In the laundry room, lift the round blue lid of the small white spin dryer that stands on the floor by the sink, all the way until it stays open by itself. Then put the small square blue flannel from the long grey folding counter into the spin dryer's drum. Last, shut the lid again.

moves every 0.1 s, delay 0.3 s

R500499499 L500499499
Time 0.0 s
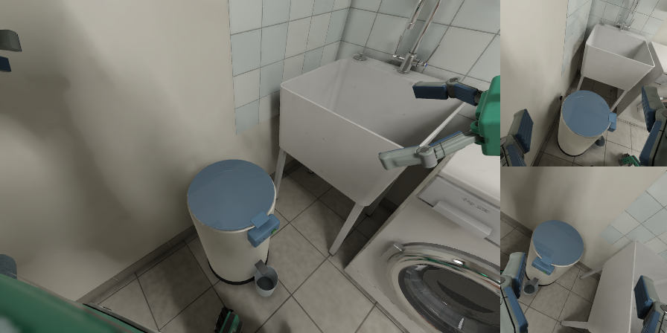C547 R552545315445555563556469577116e640490224 L409531341561543567579461453116e446460296

hold
L500503501498500500500
L501508503496500501500e502503505
L502515506494500502500e502504506
L503522509491500503500e503506509
L503528511488500504500e504508512
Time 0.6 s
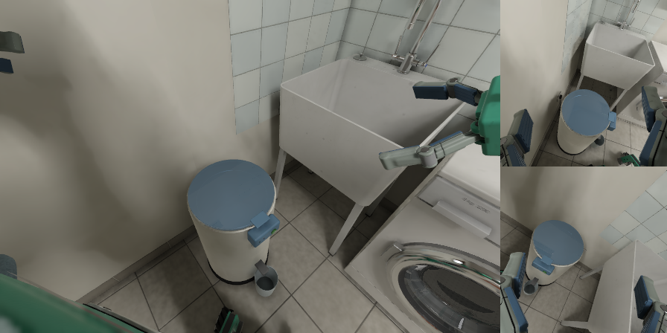C547 R553545315445555563556469577116e640490224 L409532341561545566579460454116e446461297

L504533512486499505500e505509513
L506540513485499506500e506511515
L507545514484499508500e506513517
L508550514483499509500e507515518
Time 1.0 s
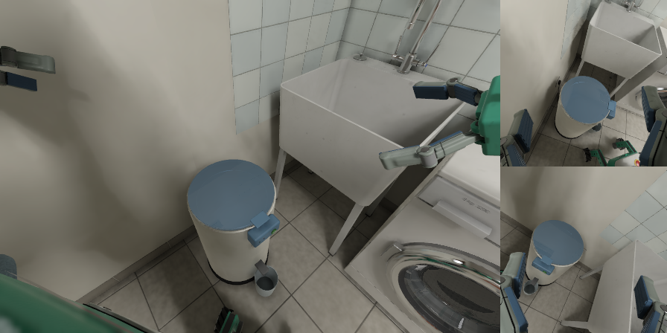C547 R553545315445555563556469577116e640490224 L411543346558557558581457460116e446463300

L510553513483499510500e508517519
L512557512483499511500e509519520
L514559511483498513500e509521521
L517561510485498514500e510523520
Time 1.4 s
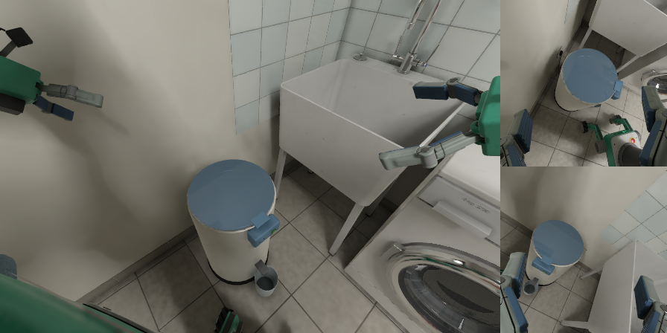C547 R553545315445555563556469577116e640490224 L414565352550576542586458472116e448468307

L520562508487498514500e510525520
L524562506489497514500e510526520
L529560505492497514500e510527519
L533559503494497514500e509528518
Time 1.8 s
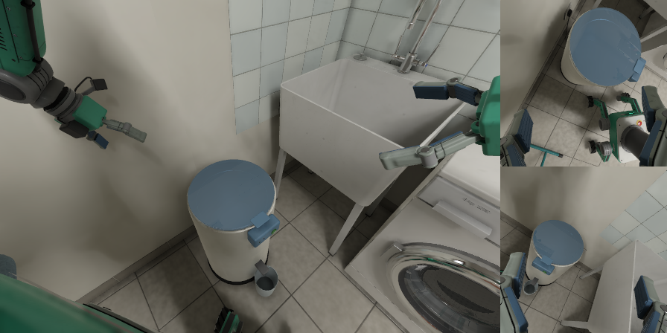C547 R553545315445555563556469577116e640490224 L421592358533592522594470483116e451477316

R499499498 L538556501496497513500e509530517
L543552499499496512500e509530516
L546547496501495510500e507531515
L550542494503494508500e506531514
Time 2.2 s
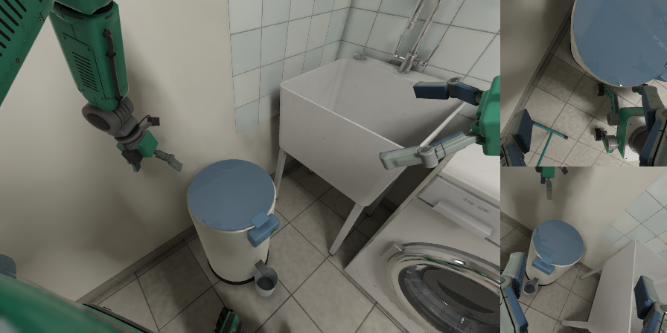C547 R553545315445555563556469577116e640490224 L435620360513599510599488490116e454489325

R499499499 L553536493505492506500e506531512
L554529491506491505500e506530510
L553523489507490504500e504530509
L552516488508489502500e501529509
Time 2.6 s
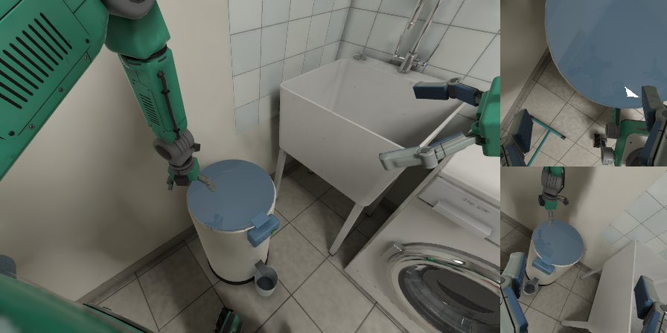C547 R552545315445555563556469577116e640490223 L456641358497599512600503498116e458503331

L549510488508488501500e503528507
L545504489508488500500e502527506
L541499489507487500500e501525505
L537495489507486499500e500522504
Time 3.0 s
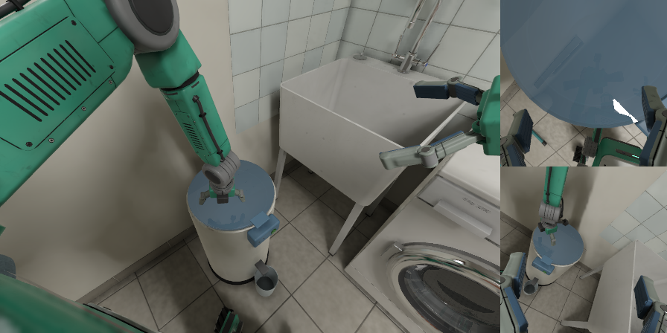C547 R552545315445555563556469577116e639490223 L479651354489597521599508515116e460515335

L532493490506487499500e501522503
L527491491505487499500e502521502
L522490492505487499500e500519502
L518489493505489500500e501516501
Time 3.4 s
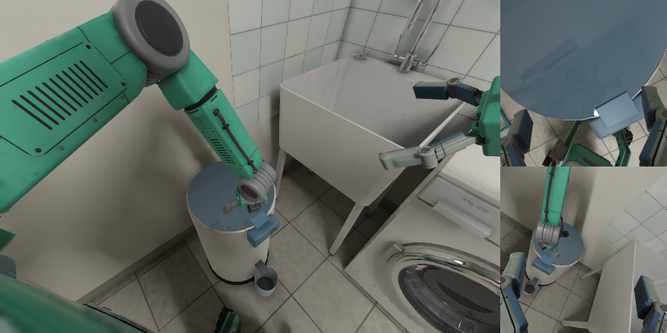C547 R552545315444555563556470577116e639490224 L497650349484594529593505536116e461526337

L514490495504490500500e500515501
L511491496503491500500e501512500
L507492497502493500500e501508500
L505493497501495500500e501508500
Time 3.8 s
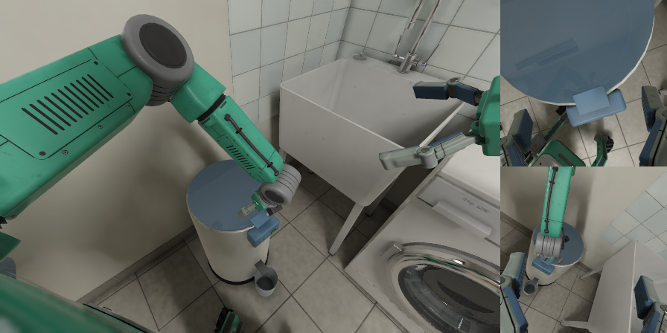C547 R552545315445555563556469577116e639490224 L507646346478592532585502552116e461534338

L503494498501497499500e498506501
hold
hold
L499499499
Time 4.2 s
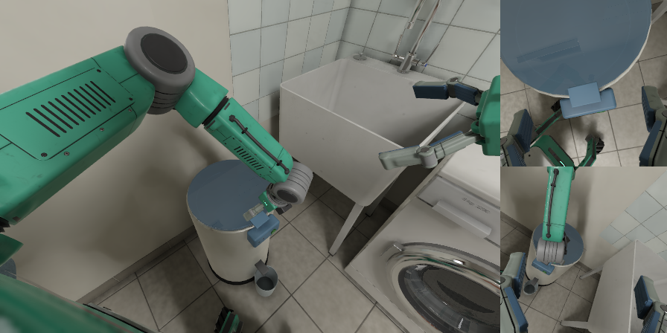C547 R552545315444555563556469577116e639490224 L511643345475591532579501561116e461537338

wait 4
L498498499
L498497499
L499498500500499500500
hold
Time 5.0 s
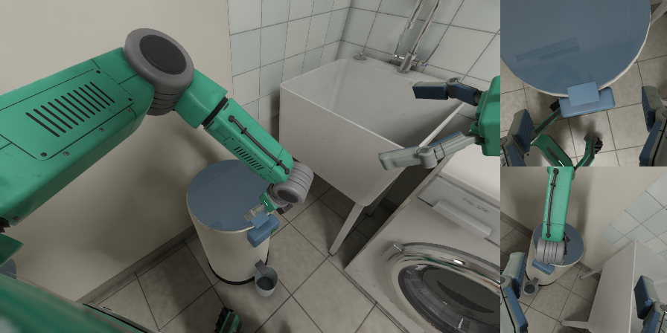C547 R552545315444555563556470577116e639490224 L511643345475592532579500561116e461538338

L499499499
L499499499500500500466
L499507498
L499517497
L499526496
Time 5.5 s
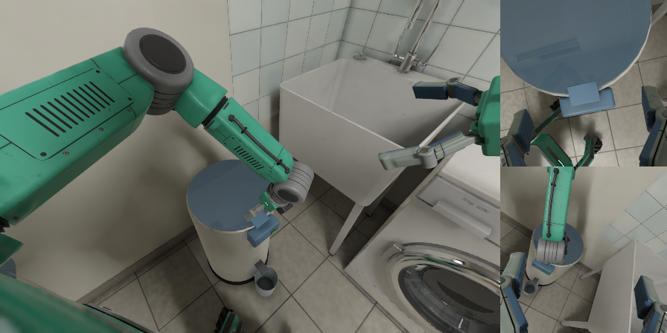C547 R552545315444555563556470577116e639490224 L511643345475592532579500562116e460538338

L500531496501499500500e509526495
L499532496e507530495
L499529496e505527495
L498523498
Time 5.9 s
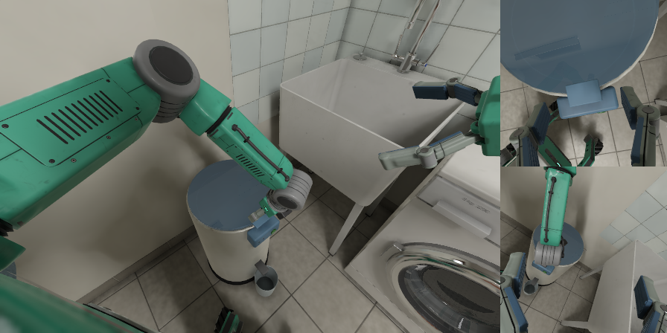C547 R552545315445555563556469577116e639490224 L511650344475592531578500562082e463542338

L498516499
L499508500
L499502500
hold
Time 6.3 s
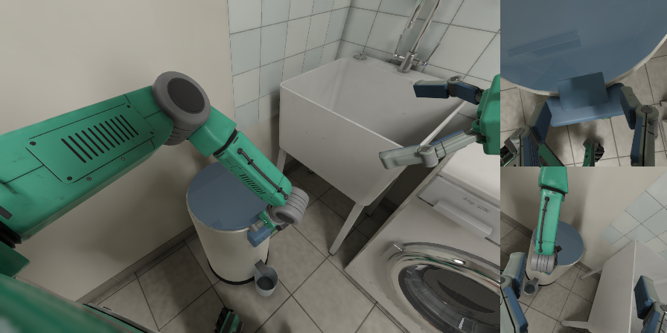C547 R552545315445555563556469577116e639489224 L510663342474591532578500563082e465553335

hold
L499498500500500500472
hold
hold
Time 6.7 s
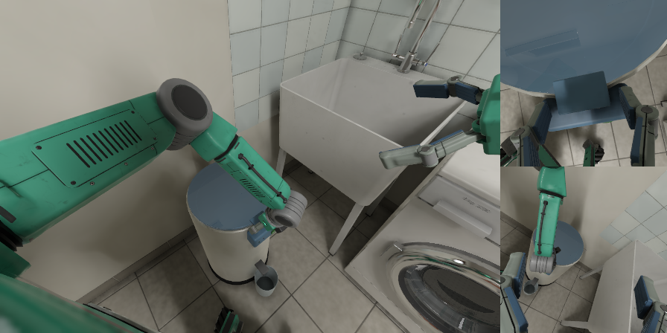C547 R552545315444555563556469577116e639489224 L510666343474591532578500563082e466555335

hold
hold
hold
L499498499
L499492499
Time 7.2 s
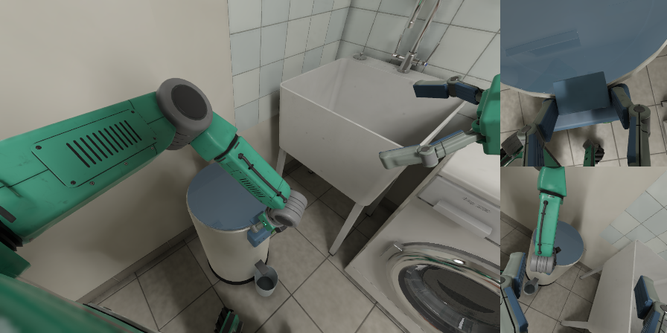C547 R552545315444555563556469577116e639489224 L510665343474591532578500563059e466555335

L499484500
L498473500
L497465502500500500500e492477506
L495458504e485473508
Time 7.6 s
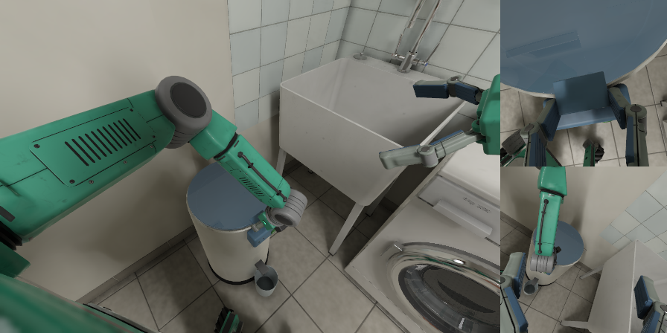C547 R552545315444555563556470577116e639489223 L510664342474591532578500563059e466554335

L493453507499499500500
L491451509499499500500
L489451512e482466504
L487453514e479469503
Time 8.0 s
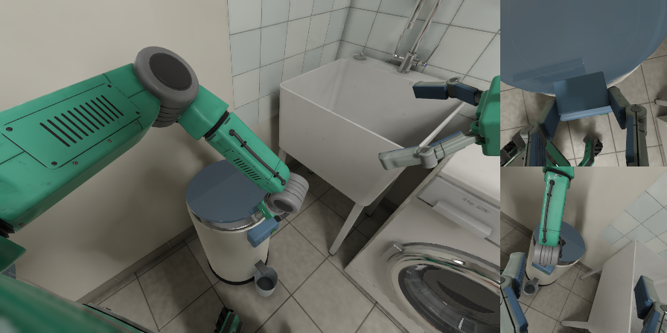C547 R552545315444555563556470577116e639489224 L509649344476592531578499562059e461544338

L486454516499499501500e477471502
L484455518e475473501
L482457520e475474499
L480459522500499501500e474477498
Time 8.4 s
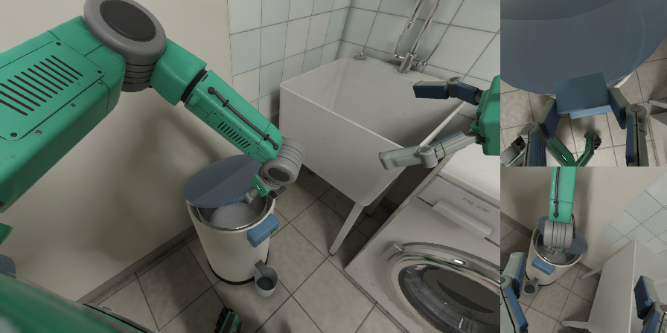C547 R552545315444555563556469577116e639490224 L505628349477593530578499562059e452528340

L479460524499499501500e474479497
L477462526e473483497
L476464528e474485496
L475467529500499501500e476488496
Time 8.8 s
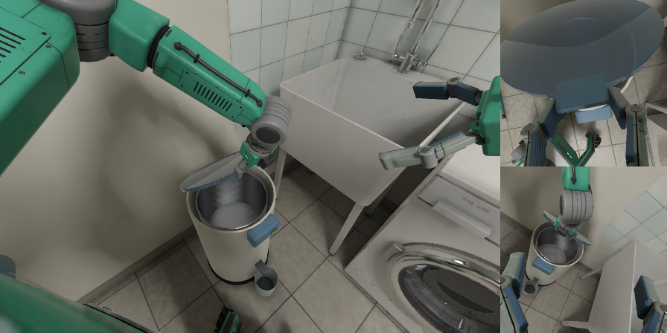C547 R552545315444555563556470577116e639490224 L498610358478593529578499562059e439516340

L474469530499499501500e476491496
L473471532e478494496
L471473533500499501500e480496496
L471476534500499501500
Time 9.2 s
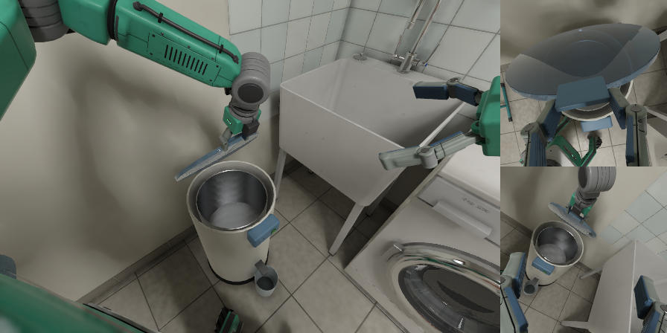C547 R552545315444555563556469577116e639490224 L488596371478594528578499562059e426509338

L470479534499499500500
L470482535
L471485534e492505500
L474488530e495507501
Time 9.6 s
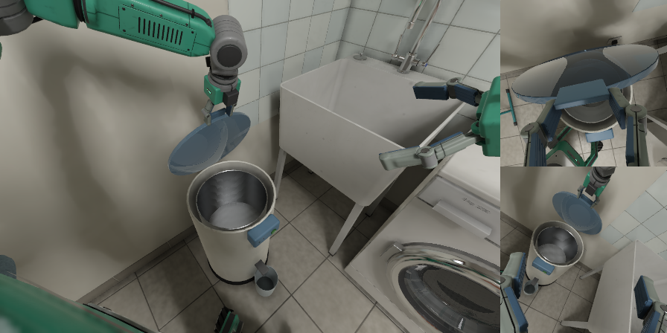C547 R552545315444555563556469577116e639490223 L476585385479594527578499562059e415506336

L478491525500499501500e498507502
L483492518
L488493512
L493494506
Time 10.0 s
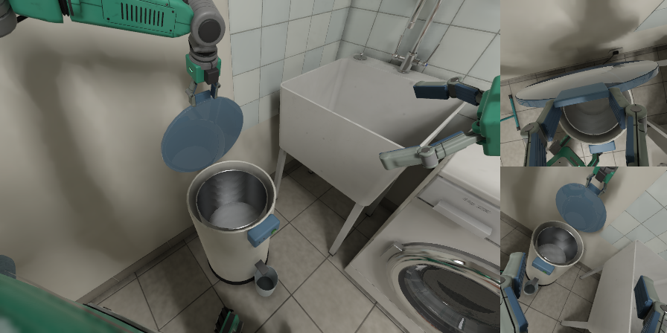C547 R552545315445555563556469577116e639490223 L464580400480595526578499562059e409507335

hold
hold
hold
L498496501501499501523
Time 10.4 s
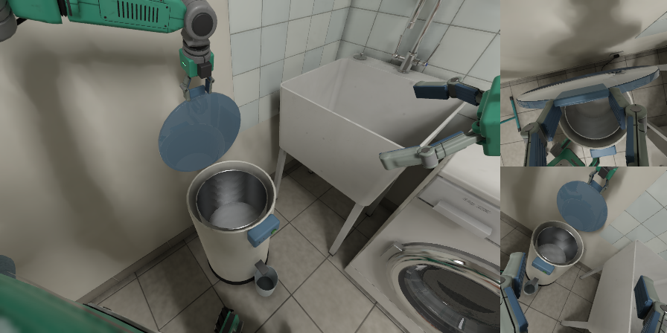C547 R552545315445555563556469577116e639490223 L461579404481595525578499562059e408509336

hold
hold
hold
hold
L500499498500500501500
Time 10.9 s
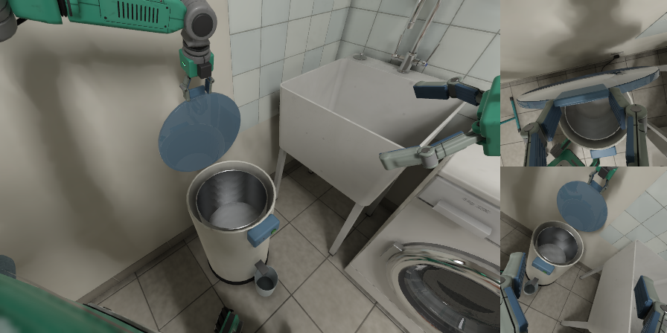C547 R552545315444555563556469577116e639490223 L460579405480595526578499563065e408509336

L500498498
L502488496
L505476492
L511467485500504500500
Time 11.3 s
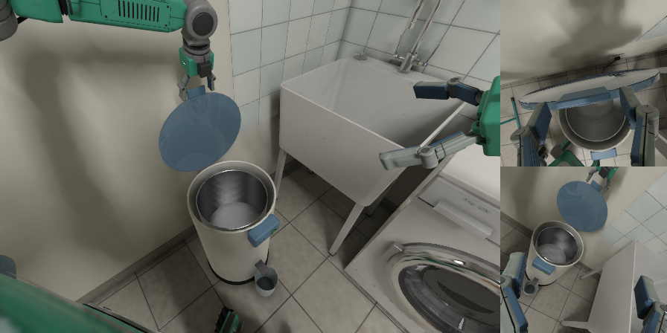C547 R552545315445555563556469577116e640490223 L460579405479594526578500563083e409509336

L516464479500509500500e499485493
L518470475500513500500e496489494
L518480474501516500500
L518488476501517500500
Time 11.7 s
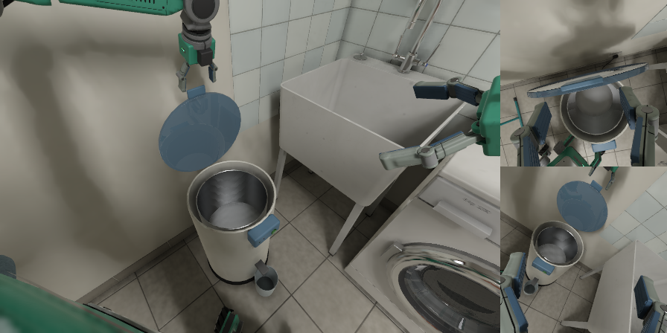C547 R552545315445555563556469577116e640490223 L464568400480594527581500559083e409504334

L518491476500517500500
L517492476500517500500
L517492477501518500500
L516493477501518500500e497500499
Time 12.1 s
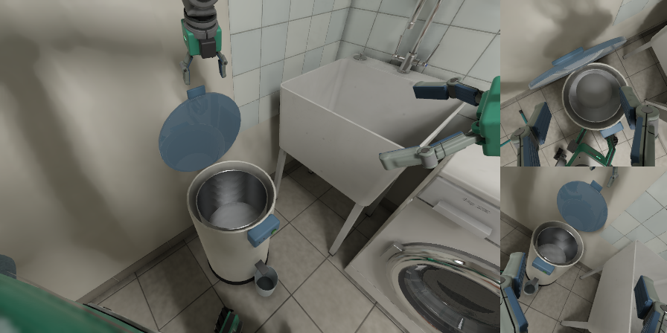C547 R552545315445555563556469577116e640490223 L472561390487594532592499538082e406499330

L517492476501517500500e498500499
L517493476500517500500e499499499
L517492476500518500500
L516493477501517500500
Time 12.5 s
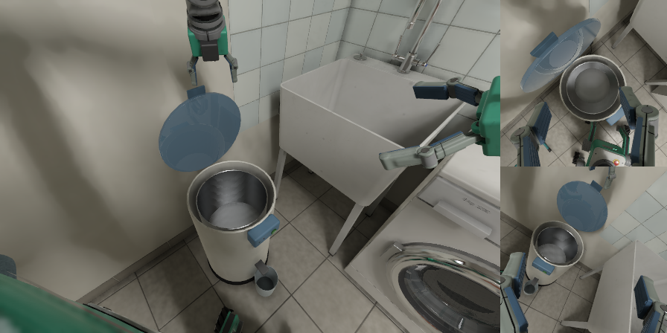C547 R552545315444555563556469577116e640490224 L479558380496593536599499512083e403497329

L517493477501517500500
L516493477500517500500
L515493478500516500500
L512494483500512500500e501502502
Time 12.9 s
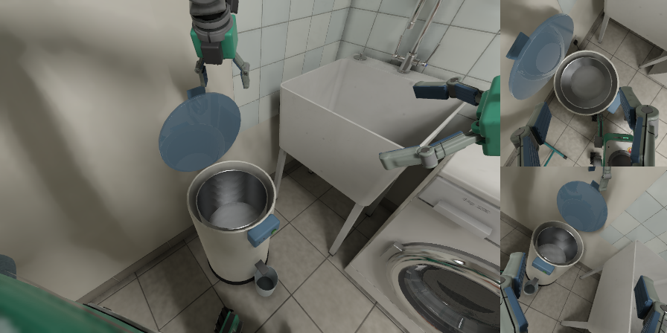C547 R552545315445555563556469577116e640490224 L487555370506593537599500486082e402495327

L508496487500509500500
L504497493
hold
hold
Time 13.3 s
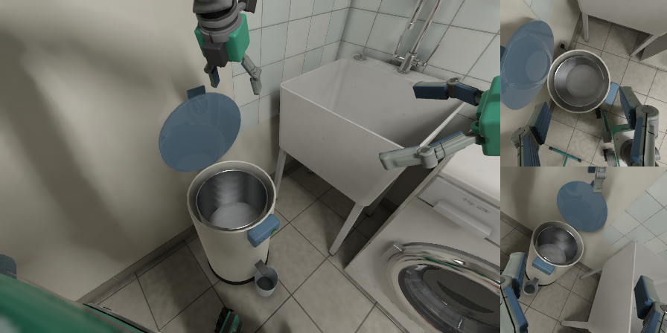C547 R552545315445555563556469577116e639490224 L493553362513593535594500465083e403494327

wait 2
B501497499
B501493497
L501499499 B502489495
B502485493
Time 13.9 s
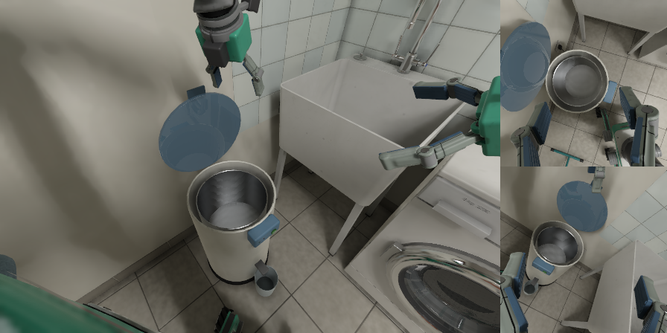C547 R552545315445555563556469577116e639490224 L494553361514593535593500463083e403494327

B503481491
B504477489
B504474487
B504471486
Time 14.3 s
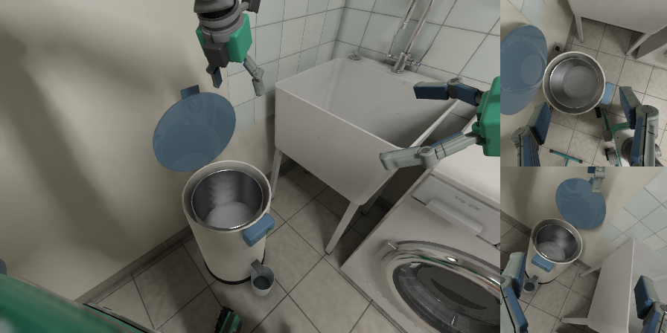C547 R553545315445555563556469577116e641490223 L494553361514593535593500463083e404494327

B505467484
B506464482
L501498499500501500500 B506461481
B506457480
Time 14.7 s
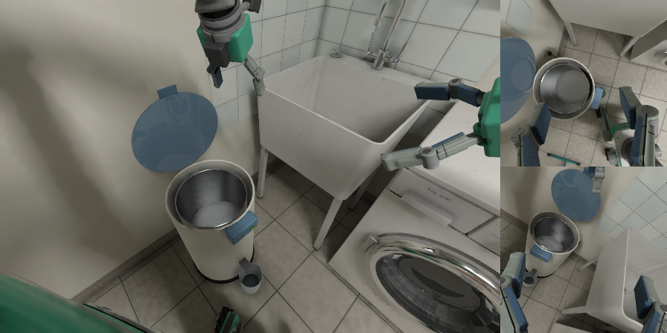C547 R553545315445555563556469577116e641490223 L494553361514593535593500463083e404494327

L501498498 B507453478
B507451476
B507448475
B508445474
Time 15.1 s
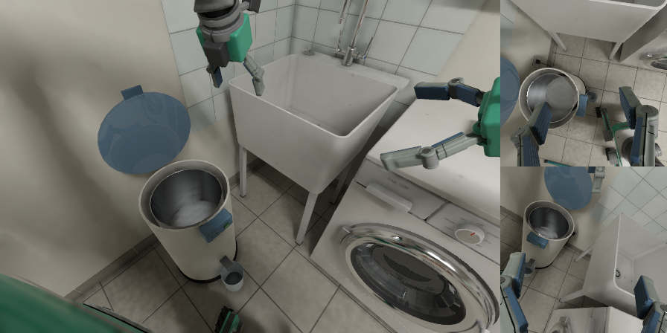C547 R553545315445555563556469577116e641490223 L494553361514593534592500462083e404494327

B509442472
B509441471
B508439471
B509436469
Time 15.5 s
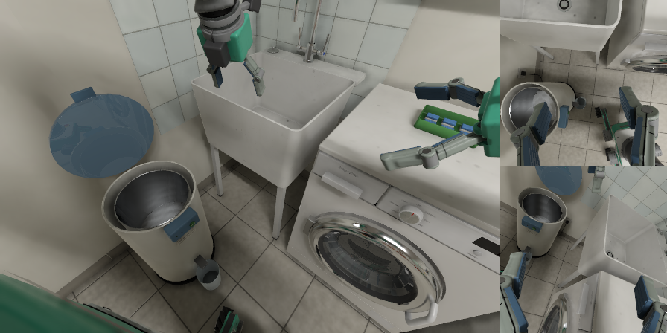C547 R553545315445555563556469577116e641490223 L494553361514593535592500462083e404494327

B509434468
B509432468
B509431467
B510430466
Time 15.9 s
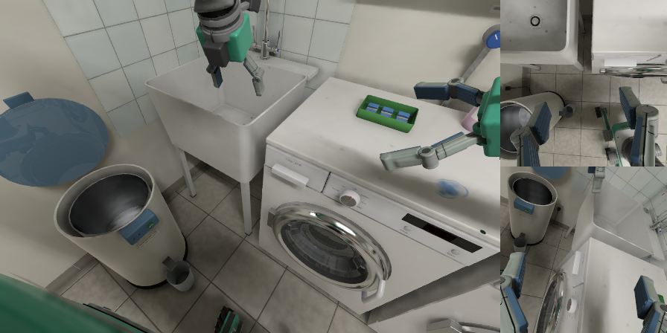C547 R553545315445555563556469577116e641490223 L494553361514593534592500462083e404494327

B510428466
B510428465
B510427464
B510426465
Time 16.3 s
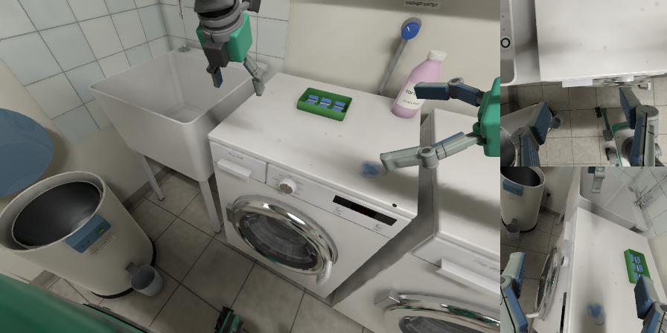C547 R553545315445555563556469577116e640490223 L494553361514593535592500462083e404494327

B510425465
B510426464
B510426464
B510426464
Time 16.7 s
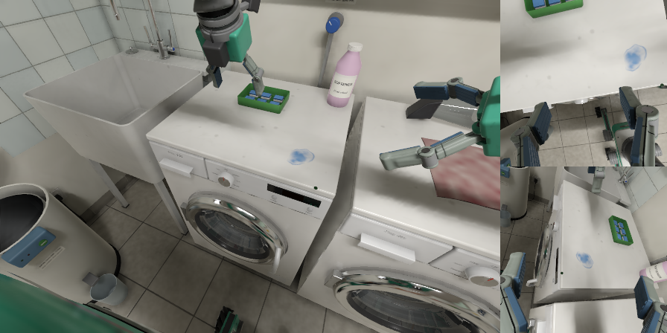C547 R553545315445555563556469577116e640490223 L494553361514593534592500462083e403494327

B510426465
B510427465
B510428465
B509429466
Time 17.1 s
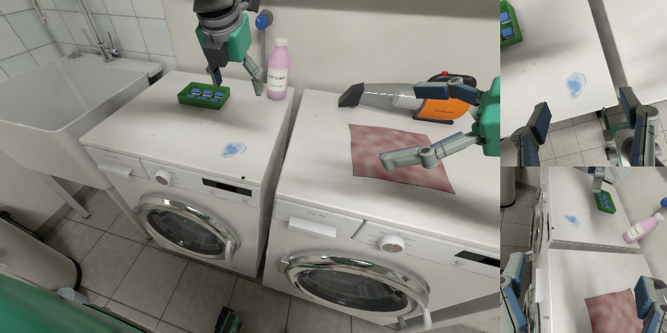C547 R552545315445555563556469577116e640490223 L494553361514593534592500462083e403494327

B509430467
B509432467
B510433467
B509435469
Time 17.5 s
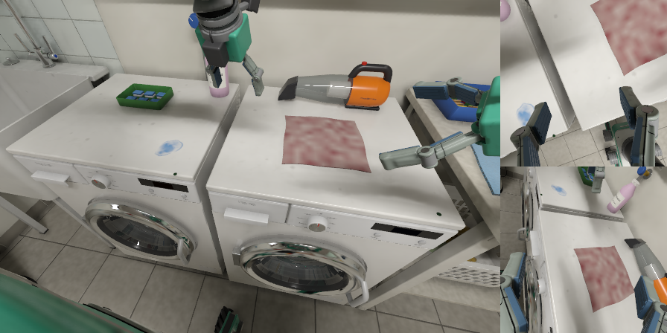C547 R552545315445555563556469577116e640490223 L494553361514593534592500462083e403494327

B509437470
B508439471
B508441472
B508444473
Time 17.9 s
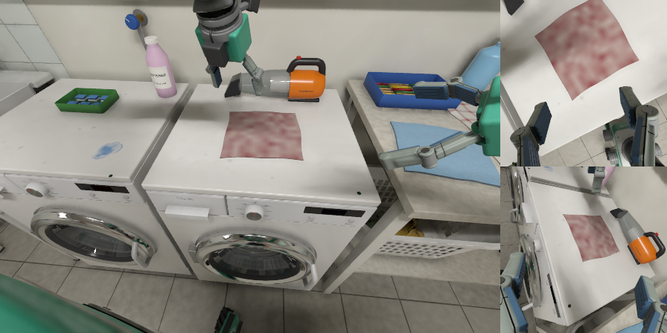C547 R552545315444555563556470577116e639490223 L494553361514593535592500462083e402494327

B508447474
B507450475
B507452477
B507455479
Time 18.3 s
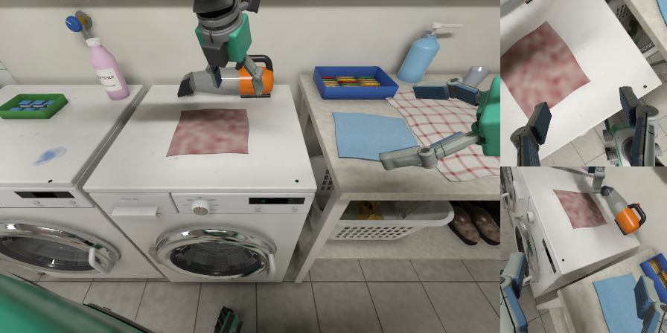C547 R552545315444555563556469577116e639490224 L494553361514593535592500462083e402494327

B506459480
B506462481
B505465483
B505468485
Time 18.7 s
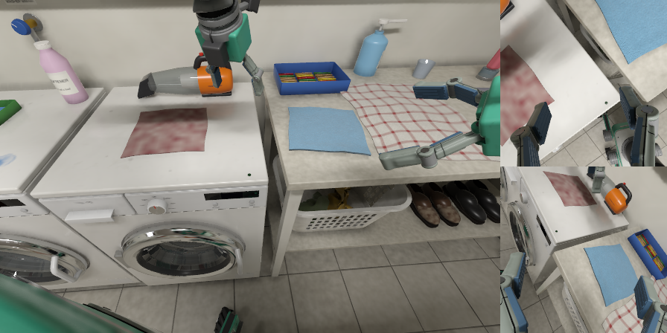C547 R552545315444555563556470577116e639490224 L493553361514593535592500462083e402494327

B504472487
B504476488
B503480490
B503483492
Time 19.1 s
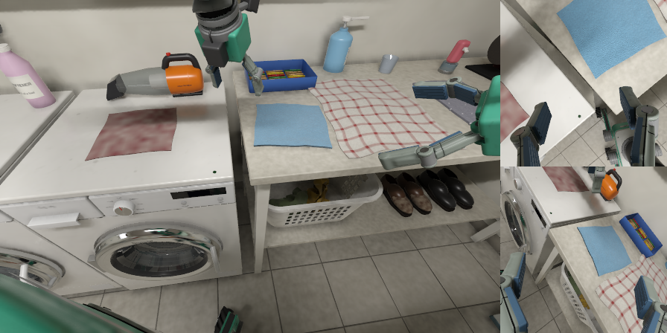C547 R552545315444555563556470577116e639490224 L493553361514593535592500462083e402494327

B502487494
B502491496
B501495497
hold
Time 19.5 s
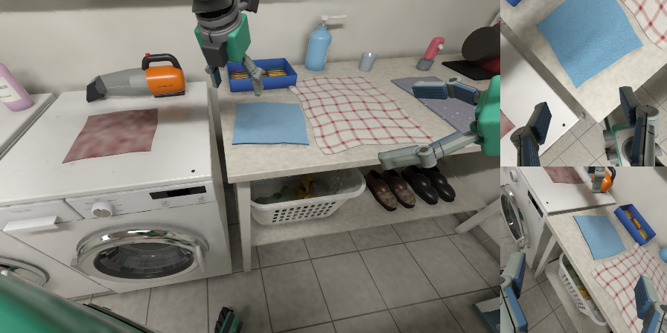C547 R552545315444555563556470577116e638489224 L493553361514593535592500462083e401495327

hold
L503505509500501500500
L509512520500502500500
L514519530500503500500
